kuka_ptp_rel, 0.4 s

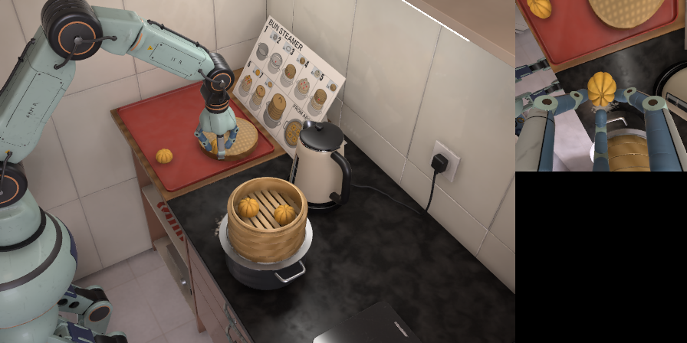R joints 5 26 97 4 50 42, 502 -32 176, 0 4 -100, 65 -76 -3, 34, tips 0 -28 146, 24 15 146, -16 9 143. Torso joints 281. Base. Camera 38 -1018 1159, 36 61 -70, 86 -51 0

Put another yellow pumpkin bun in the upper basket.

PTP_REL {A1 9.36, A2 -0.43, A3 -6.29, A4 1.14, A5 7.18, A6 0.21}
GRIP(19.3)
